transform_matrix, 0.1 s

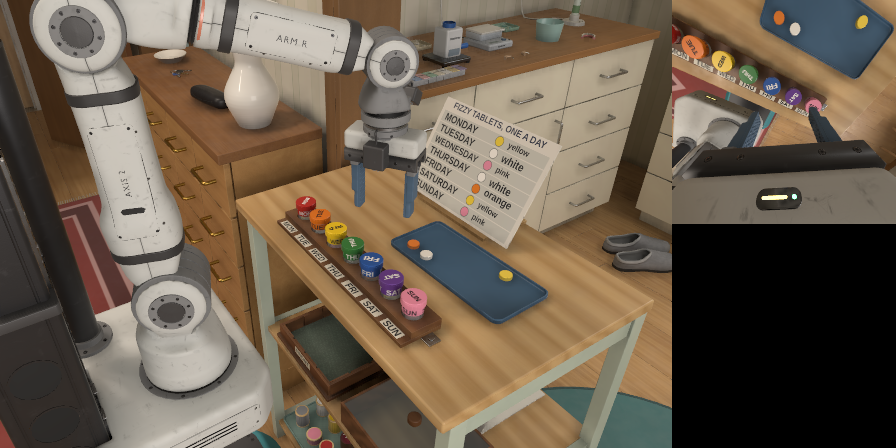R 373 -123 182, 0 -1 -100, 51 -86 1, 70. Base. Camera -87 -713 627, 45 71 -54, 84 -54 -2
matrix: 0.859 0.512 0.002 0.373 0.512 -0.859 -0.007 -0.123 -0.002 0.008 -1.000 0.182; gripper: 0.070
base: 0.000 0.000 0.000

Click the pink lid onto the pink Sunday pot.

matrix: 0.863 0.506 0.002 0.373 0.506 -0.863 -0.002 -0.121 0.001 0.003 -1.000 0.182
